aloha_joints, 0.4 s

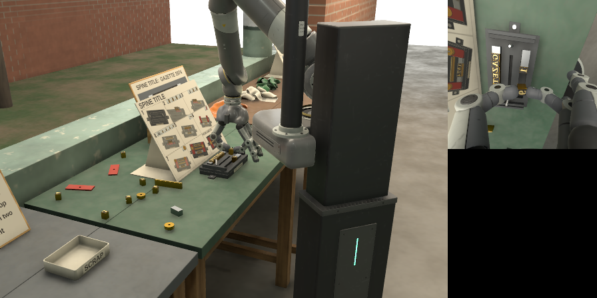R joints -58 41 -43 132 52 36 86, 426 131 871, 0 1 -100, -64 -77 -1, 12, tips 0 -19 157, 30 96 176, 0 16 159, -30 98 175. Torso joints 816. Base. Camera -1040 677 1462, 88 -31 -35, -33 -94 0
[-1.021, 0.707, -0.749, 2.299, 0.912, 0.622, 1.504, 0.08, 0.000, -0.019, 0.157, 0.030, 0.096, 0.176, 0.000, 0.016, 0.159, -0.030, 0.098, 0.175, 0.816, 0.000, 0.000, 0.000]

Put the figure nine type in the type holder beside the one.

[-0.980, 0.740, -0.726, 2.292, 0.988, 0.599, 1.503, 0.00, 0.000, -0.013, 0.155, 0.030, 0.096, 0.176, 0.000, 0.007, 0.155, -0.030, 0.098, 0.175, 0.816, 0.000, 0.000, 0.000]
